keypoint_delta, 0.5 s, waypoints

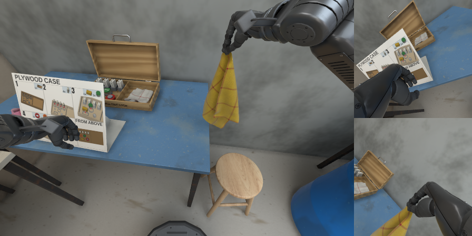R 152 161 444, -13 87 48, -22 -50 84, 0, tips 15 40 125, 23 45 124, 8 50 126, -10 43 56, -22 42 51. L -341 384 259, 0 100 0, 9 0 -100, 17, tips 15 -31 124, 21 -63 125, 4 -63 125, -13 -63 122, -28 -65 109. Base. Head 0 42. Camera 561, 0 72 69, 100 0 0

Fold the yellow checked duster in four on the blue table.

R500500500t502523491i497493497m497489494r500500500l501499501 L500500500500500496499500505t500501501i500500500m500499501r500500500l500500500 B500500500 E500500
